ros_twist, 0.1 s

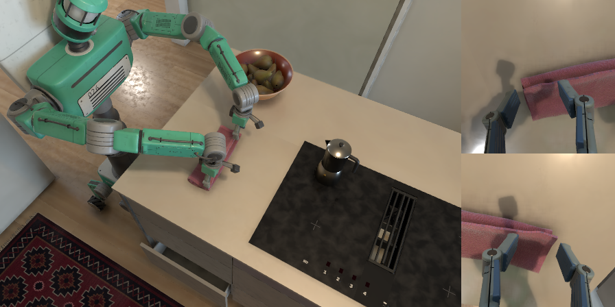R 653 -119 63, -11 -1 -99, 3 -100 0, 54. L 646 122 65, -9 0 -100, 5 -100 0, 54. Base. Camera 1013 -640 1166, -26 49 -83, 88 47 0

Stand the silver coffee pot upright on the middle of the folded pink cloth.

right_twist: {linear: {x: -0.071, y: -0.022, z: 0.166}, angular: {x: 0.04, y: -0.10, z: -0.09}}
right_gripper: {position: 0.069}
left_twist: {linear: {x: -0.062, y: 0.055, z: 0.166}, angular: {x: 0.08, y: -0.43, z: 0.14}}
left_gripper: {position: 0.069}
cmd_vel: {linear: {x: 0.000, y: 0.000}, angular: {z: 0.00}}
